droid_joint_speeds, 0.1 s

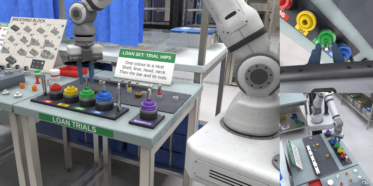R joints -15 29 99 0 52 46, 582 141 97, 0 0 -100, -51 -86 0, 25. Torso joints 421. Camera -105 752 359, 57 -76 -32, -80 -60 2

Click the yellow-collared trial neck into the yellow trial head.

[0.03, -0.27, -0.22, 0.00, 0.48, -0.03, 0.76, 0.000]
